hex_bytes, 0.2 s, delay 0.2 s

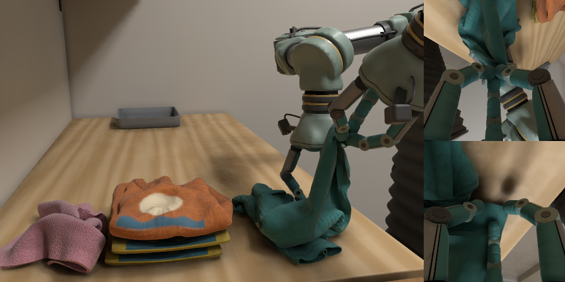R 178 260 626, 1 100 -8, 100 -1 0, 29, tips 0 -24 146, 19 11 146, -19 11 146. L 188 123 528, -30 78 55, -95 -19 -25, 0, tips 0 9 144, 6 -3 142, -6 -5 143. Base. Camera 289, 0 24 97, 100 0 0

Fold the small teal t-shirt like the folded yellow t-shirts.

80080680B800800800C34800800800800800800800800800800800800800800800E47800800800800800800800800800800800800
